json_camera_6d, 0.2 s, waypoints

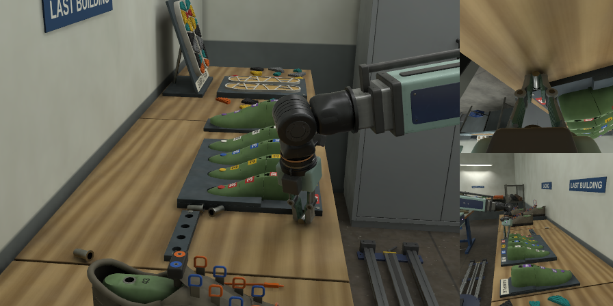R 147 120 1145, 15 78 60, -87 -18 45, 13. Camera 517, 2 -94 -34
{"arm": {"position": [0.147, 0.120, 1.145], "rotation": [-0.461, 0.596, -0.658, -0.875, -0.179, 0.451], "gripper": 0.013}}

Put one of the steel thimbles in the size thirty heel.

{"arm": {"position": [0.142, 0.111, 1.140], "rotation": [-0.399, 0.607, -0.687, -0.908, -0.157, 0.388], "gripper": 0.000}}
